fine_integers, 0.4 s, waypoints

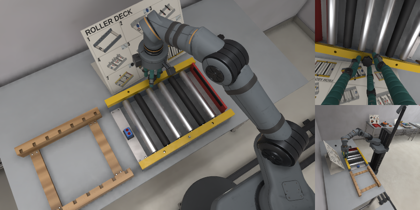R 657 102 942, 0 0 -100, -84 55 0, 43. Base. Camera 249 351 1783, 32 -23 -92, -49 -87 5
65677,10233,94169,14931,-27640,46,4291,0,0,0

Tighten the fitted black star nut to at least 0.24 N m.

65660,10180,94204,25327,-18637,23,4294,1,-5,-1
